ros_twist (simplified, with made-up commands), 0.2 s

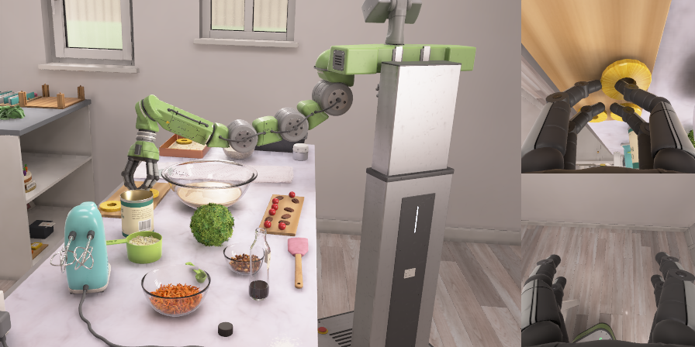R 479 -379 1151, 64 -30 -71, -42 -91 0, 126, tips 18 -74 147, 18 74 147, -18 74 147, -18 -74 147. L 128 852 951, -28 24 -93, -64 -77 0, 16, tips 18 16 146, 18 -16 146, -18 -12 145, -18 11 145. Base. Camera -1472 1184 1519, 86 -40 -30, -42 -91 3

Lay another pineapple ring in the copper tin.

right_twist: {linear: {x: 0.000, y: 0.000, z: 0.000}, angular: {x: 0.00, y: 0.00, z: 0.00}}
right_gripper: {position: 0.126}
right_thumb: {thumb_x: 0.000, thumb_y: 0.000, thumb_z: 0.000}
right_index: {index_x: 0.000, index_y: 0.000, index_z: 0.000}
right_middle: {middle_x: 0.000, middle_y: 0.000, middle_z: 0.000}
right_ring: {ring_x: 0.000, ring_y: 0.000, ring_z: 0.000}
left_twist: {linear: {x: 0.018, y: -0.011, z: 0.171}, angular: {x: -0.01, y: 0.02, z: -0.07}}
left_gripper: {position: 0.001}
left_thumb: {thumb_x: 0.000, thumb_y: 0.000, thumb_z: 0.000}
left_index: {index_x: 0.000, index_y: 0.000, index_z: 0.000}
left_middle: {middle_x: 0.000, middle_y: 0.000, middle_z: 0.000}
left_ring: {ring_x: 0.000, ring_y: 0.000, ring_z: 0.000}
cmd_vel: {linear: {x: 0.000, y: 0.000}, angular: {z: 0.00}}
